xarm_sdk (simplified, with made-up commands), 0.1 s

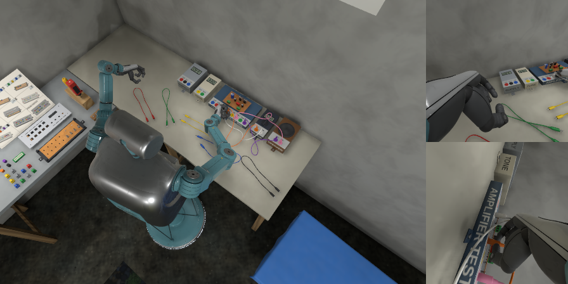R 665 -148 52, 65 -59 -49, 73 67 16, 0, tips 15 37 107, 18 56 110, 7 45 63. L 522 356 265, -1 -50 -87, -100 2 0, 9, tips 17 -30 106, 18 -64 108, 6 -43 74. Base. Camera -206 -509 1527, 38 22 -90, 44 -90 -3
right.set_servo_cartesian([665.5, -147.7, 52.3, 161.3, 59.0, 116.3])
right.set_gripper_position(0)
right.move_thumb(15.4, 36.7, 106.8)
right.move_index(18.3, 56.4, 109.5)
right.move_middle(6.6, 44.8, 62.7)
left.set_servo_cartesian([521.9, 356.1, 265.5, -179.8, -29.9, -91.4])
left.set_gripper_position(81)
left.move_thumb(17.4, -29.6, 106.0)
left.move_index(17.6, -64.2, 107.5)
left.move_middle(6.4, -43.2, 73.7)
base.move(0.0, 0.0, 0.0)

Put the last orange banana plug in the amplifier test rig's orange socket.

right.set_servo_cartesian([664.0, -149.3, 40.5, 162.4, 58.7, 117.2])
right.move_thumb(22.9, 64.8, 85.0)
right.move_index(25.5, 28.6, 86.0)
right.move_middle(6.6, 44.8, 62.8)
left.set_servo_cartesian([523.2, 355.4, 265.3, -179.9, -29.9, -91.4])
left.set_gripper_position(82)
left.move_thumb(17.4, -29.4, 106.0)
left.move_index(17.5, -63.9, 107.5)
left.move_middle(6.3, -43.3, 73.9)
base.move(-0.1, -0.1, 0.0)
